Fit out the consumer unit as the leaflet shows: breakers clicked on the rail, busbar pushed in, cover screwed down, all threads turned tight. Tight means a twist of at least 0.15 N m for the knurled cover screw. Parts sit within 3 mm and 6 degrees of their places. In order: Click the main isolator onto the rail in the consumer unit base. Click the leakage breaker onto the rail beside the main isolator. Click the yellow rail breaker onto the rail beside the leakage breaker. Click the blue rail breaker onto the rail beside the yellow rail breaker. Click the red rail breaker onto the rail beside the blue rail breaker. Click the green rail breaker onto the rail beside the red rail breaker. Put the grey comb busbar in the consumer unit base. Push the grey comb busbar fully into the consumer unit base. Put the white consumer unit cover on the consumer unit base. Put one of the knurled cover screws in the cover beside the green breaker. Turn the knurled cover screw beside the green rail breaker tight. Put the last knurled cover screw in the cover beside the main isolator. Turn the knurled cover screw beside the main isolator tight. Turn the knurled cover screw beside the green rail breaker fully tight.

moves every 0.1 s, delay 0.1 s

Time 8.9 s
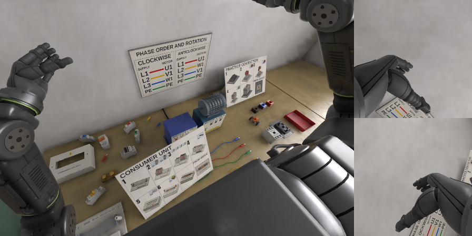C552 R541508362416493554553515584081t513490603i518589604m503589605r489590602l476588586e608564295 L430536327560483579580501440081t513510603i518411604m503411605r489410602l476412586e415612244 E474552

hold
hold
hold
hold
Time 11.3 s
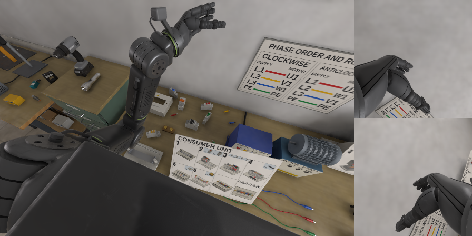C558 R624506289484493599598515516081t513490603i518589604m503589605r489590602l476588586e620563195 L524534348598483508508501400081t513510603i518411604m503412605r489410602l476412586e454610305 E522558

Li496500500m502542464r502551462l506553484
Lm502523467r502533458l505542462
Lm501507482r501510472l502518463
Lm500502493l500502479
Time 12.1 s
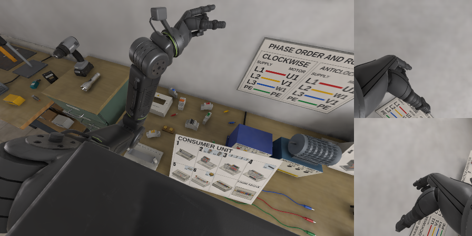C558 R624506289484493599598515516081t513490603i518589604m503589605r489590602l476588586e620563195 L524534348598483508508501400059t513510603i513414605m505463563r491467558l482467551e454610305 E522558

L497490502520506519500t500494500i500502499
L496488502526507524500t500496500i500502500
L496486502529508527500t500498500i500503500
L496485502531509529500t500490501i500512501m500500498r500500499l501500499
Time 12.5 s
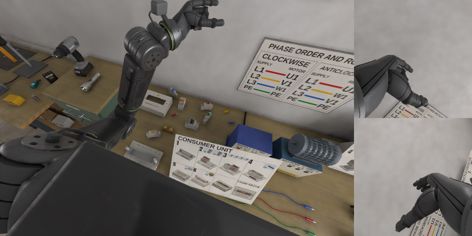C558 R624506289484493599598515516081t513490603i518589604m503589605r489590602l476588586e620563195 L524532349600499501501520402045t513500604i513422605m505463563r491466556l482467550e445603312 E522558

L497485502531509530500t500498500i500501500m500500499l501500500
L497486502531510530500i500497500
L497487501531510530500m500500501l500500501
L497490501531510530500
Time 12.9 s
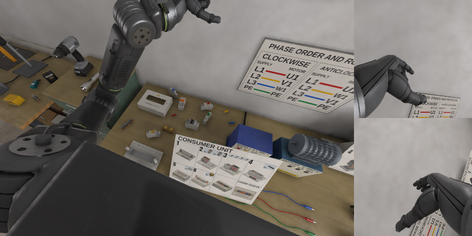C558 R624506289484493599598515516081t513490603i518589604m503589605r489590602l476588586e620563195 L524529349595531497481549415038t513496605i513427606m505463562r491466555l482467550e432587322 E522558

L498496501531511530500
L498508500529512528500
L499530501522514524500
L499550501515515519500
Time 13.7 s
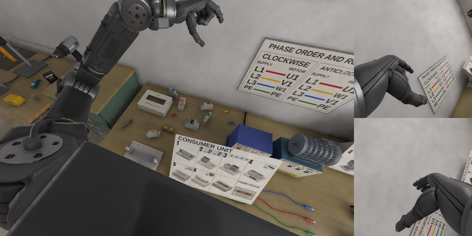C558 R624506289484493599598515516081t513490603i518589604m503589605r489590602l476588586e620563195 L523550351566575499432559458041t513497605i513424606m505463562r491466555l482467550e420577323 E522558

L499573501506515513500
L500574500506515514500
L500574500506515514500
L500573500506515514500
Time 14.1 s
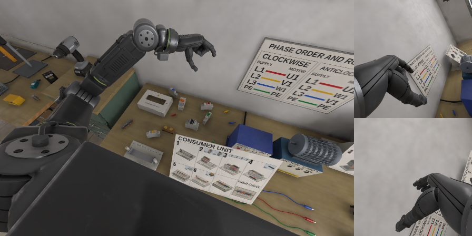C558 R624506289484493599598515516081t513490603i518589604m503589605r489590602l476588586e620563195 L523571351556583495420552471041t513497605i513424606m505463562r491466555l482467550e420581321 E522558

L500573500506515514500
L500574500506515514500
L500573500506515514500
L500574500506515513500
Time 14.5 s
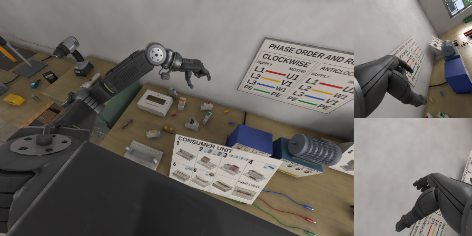C558 R624506289484493599598515516081t513490603i518589604m503589605r489590602l476588586e620563195 L523595351542591492409541489041t513497605i513424606m505463562r491466555l482467550e422587319 E522558

L500573500506515513500
L500574499506515514500
L500574500506515514500
L500574499506515514500
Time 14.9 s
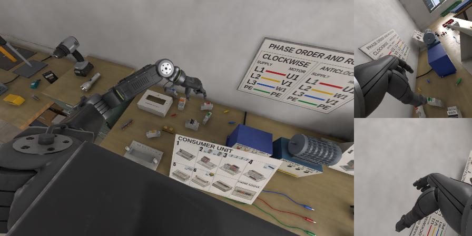C558 R624506289485493599598515516081t513490603i518589604m503589605r489590602l476588586e620563195 L522618352527596492404528506041t513497605i513424606m505463562r491466555l482467550e428592318 E522558

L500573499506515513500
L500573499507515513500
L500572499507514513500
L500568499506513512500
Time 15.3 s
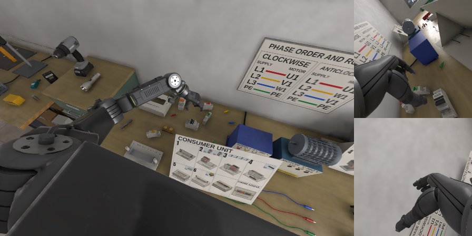C558 R624506289485493599598515516081t513490603i518589604m503589605r489590602l476588586e620563195 L522642352512599495404513524041t513497605i513424606m505463562r491466555l482467550e437596317 E522558

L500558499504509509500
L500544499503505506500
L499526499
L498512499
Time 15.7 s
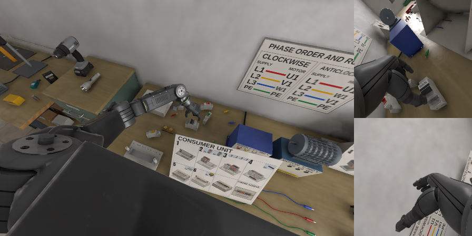C558 R624506289485493599598515516081t513490603i518589604m503589605r489590602l476588586e620563195 L522662352501600499406501535041t513497605i513424606m505463562r491466555l482467550e447600316 E522558

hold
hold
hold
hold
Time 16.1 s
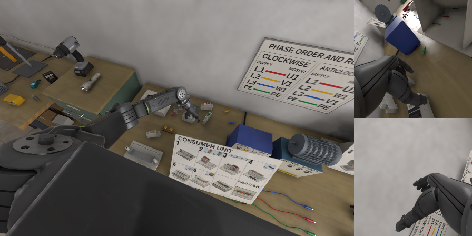C558 R624506289484493599598515516081t513490603i518589604m503589605r489590602l476588586e620563195 L522665352500600500407500536041t513497605i513424606m505463562r491466555l482467550e449600316 E522558

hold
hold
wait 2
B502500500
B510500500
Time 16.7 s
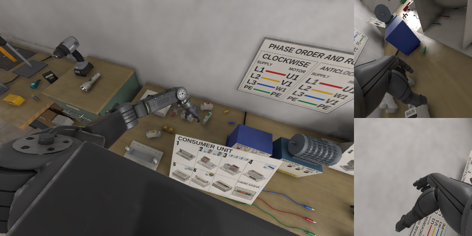C558 R624506289484493599598515516081t513490603i518589604m503589605r489590602l476588586e620563195 L522665352500600500407500536041t513497605i513424606m505463562r491466555l482467550e449600316 E522558

B523501500
B533501500
B535501500
B528501500
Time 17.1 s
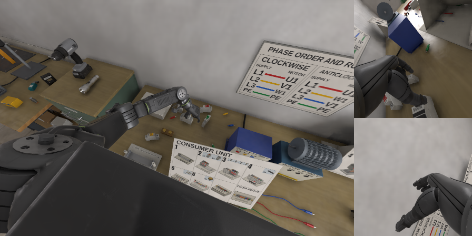C557 R624505290485492598598514516081t513490603i518589604m503589605r489590602l476588586e621563197 L523664353500600501407500536041t513497605i513424606m505463562r491466555l482467550e450600318 E522558

B515501500
L496495493
L495494491501501499500
hold
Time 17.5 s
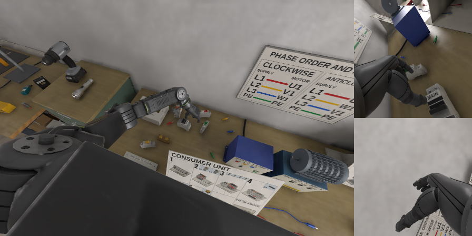C558 R624506288484493599598515516081t513490603i518589604m503589605r489590602l476588586e619563192 L521665350499600500407500536041t513497605i513424606m505463562r491466555l482467550e446600313 E522558

hold
hold
hold
hold
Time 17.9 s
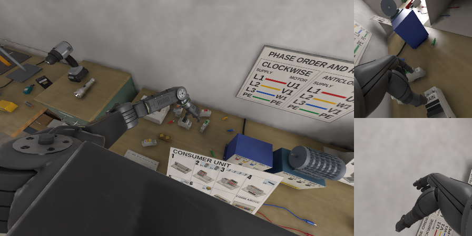C558 R625506290485493599598515516081t513490603i518589604m503589605r489590602l476588586e620563195 L522665352500600500407500536041t513497605i513424606m505463562r491466555l482467550e449600316 E522558

hold
hold
hold
hold
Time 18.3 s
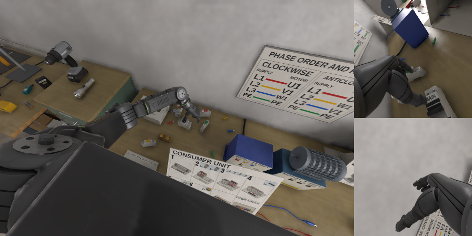C558 R624506289484492598598514517081t513490603i518589604m503589605r489590602l476588586e620563195 L522665352500600500407500536041t513497605i513424606m505463562r491466555l482467550e448600316 E522558

hold
hold
L491495502500502500500
L482492504500505500500
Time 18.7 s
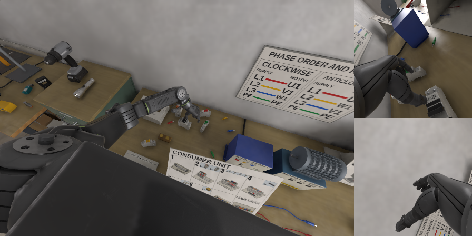C558 R624506289484493599598515516081t513490603i518589604m503589605r489590602l476588586e620563194 L522665352500600500407500536041t513497605i513424606m505463562r491466555l482467550e448600315 E522558

L473489508500508500500
L468490510500510500500
L474499509500508500500
L483508505
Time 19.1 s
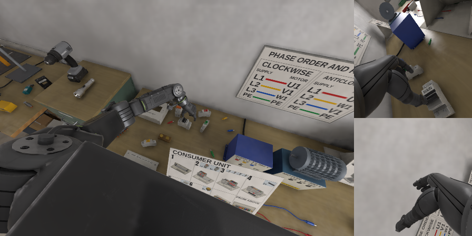C558 R624506289484493599598515516081t513490603i518589604m503589605r489590602l476588586e620563195 L516662354500600500410500543041t513497605i513424606m505463562r491466555l482467550e445599317 E522558

L492510502
hold
hold
hold
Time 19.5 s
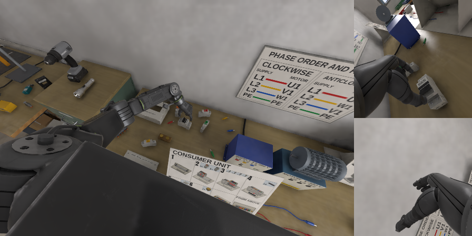C558 R624506289484493599598515516081t513490603i518589604m503589605r489590602l476588586e620563195 L512665356500600500411500546041t513497605i513424606m505463562r491466555l482467550e445598317 E522558

L499500499
hold
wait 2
L499511499
L499522499t500497500i500501500
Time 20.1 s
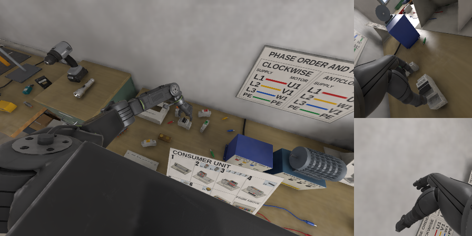C558 R624506289484493599598515516081t513490603i518589604m503589605r489590602l476588586e620563195 L512665356500600500411500546041t513497605i513424606m505463562r491466555l482467550e445599317 E522558

L499531499t500495500i500504500
L498532499
L499524499t500496500i500503500
Lt500497500i500503500
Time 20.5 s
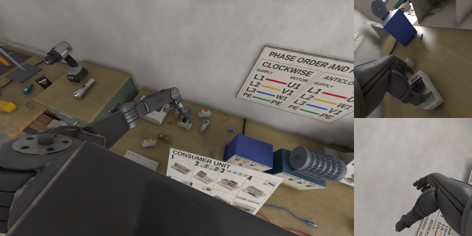C558 R624506289485493599598515516081t513490603i518589604m503589605r489590602l476588586e620563195 L512674356500600500411500546035t513493605i513428606m505463562r491466555l482467550e451600316 E522558

Lt500497500i500504500
Lt500497500
Lt500501500i500504500
Li500505500
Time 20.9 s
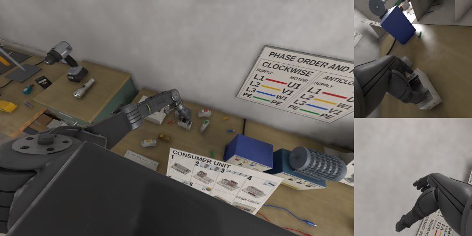C558 R624506289484493599598515516081t513490603i518589604m503589605r489590602l476588586e620563195 L512676356500600500411500546031t513491605i513432606m505463562r491466555l482467550e453601315 E522558

Li500505500
Li500505500
Lt500499500i500502500
Lt500491499i500509498m500500499l500500499
Lt501482498i502516496m500500497r500500498l500500498
Lt501478496i502521494l501500498
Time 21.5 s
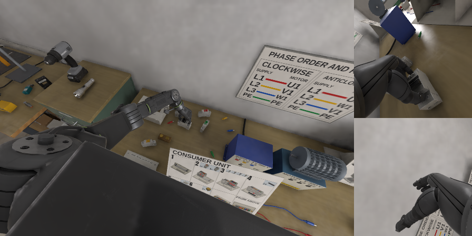C558 R624506289484493599598515516081t513490603i518589604m503589605r489590602l476588586e620563195 L512676356500600500411500546029t513491604i513437606m505463562r491466555l482467550e453601315 E522558

L498497499500500499500m500500497r500500498l501500498
L498487499501500499500t501477496i502521494m500500497r500500498l501499498
L498475499504500497500r500500498
L498462498512500493500m500500497r500500498l500500498
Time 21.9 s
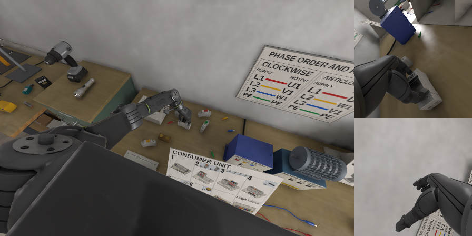C558 R624506289484493599598515516081t513490603i518589604m503589605r489590602l476588586e620563195 L511676356500600500411500546027t513490604i512438605m505463558r492466553l482467547e452601315 E522558

L497454497519500488500e439498491
L496455495522500486500m500500498r500500498l500500498
L496461495520500486500m500500498r500500498
L498474496
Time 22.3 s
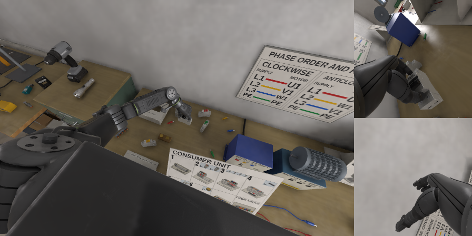C558 R624506289484493598598515517081t513490603i518589604m503589605r489590602l476588586e620563194 L511663356509598517411501546027t513490604i512438605m505463555r492466550l482467545e436601313 E522558

L499485498507500494500m500499498r500499498l500499498
hold
hold
hold
